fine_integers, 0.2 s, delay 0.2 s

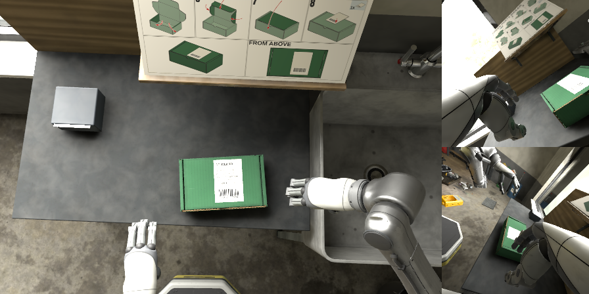R 553 -299 183, -2 3 -100, 20 98 3, 51, tips 13 17 134, 25 84 136, 7 85 136, -11 85 131. L 464 71 177, 49 7 -87, -86 -8 -50, 52, tips 13 -17 134, 24 -85 136, 6 -85 135, -11 -86 131. Base. Camera 500 -84 1079, 20 0 -98, 1 -100 1
55318,-29948,18338,-3102,-31055,-473,5093,1307,1727,13445,2496,8424,13554,667,8455,13576,-1124,8533,13134,46401,7071,17728,-20008,18160,-4607,5185,1302,-1690,13439,2446,-8471,13567,630,-8519,13524,-1098,-8554,13084,0,0,0

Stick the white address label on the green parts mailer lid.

55194,-30599,18564,-3103,-31036,-454,5309,1260,1581,13469,2479,8513,13553,663,8548,13572,-1120,8666,13133,46232,7704,18018,-20010,18125,-4583,5260,1273,-1636,13436,2443,-8507,13567,626,-8552,13518,-1094,-8596,13086,18,-3,0
